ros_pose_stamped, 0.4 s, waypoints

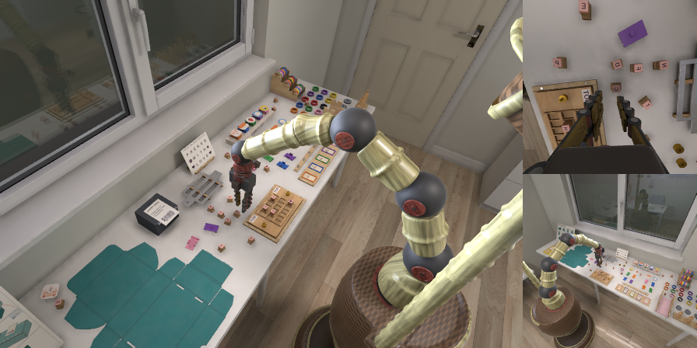R 642 180 76, -1 -1 -100, 97 25 -2, 27. Base. Camera 21 688 1085, 50 -48 -72, -64 -77 7
pose: {position: {x: 0.6418, y: 0.1797, z: 0.0755}, orientation: {x: -0.612, y: -0.791, z: 0.010, w: 0.001}}
gripper: {position: 0.0274}
base: {forward: 0.0000, left: 0.0000, turn_left: 0.000}

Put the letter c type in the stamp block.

pose: {position: {x: 0.6515, y: 0.1976, z: 0.0575}, orientation: {x: -0.615, y: -0.789, z: 0.007, w: 0.002}}
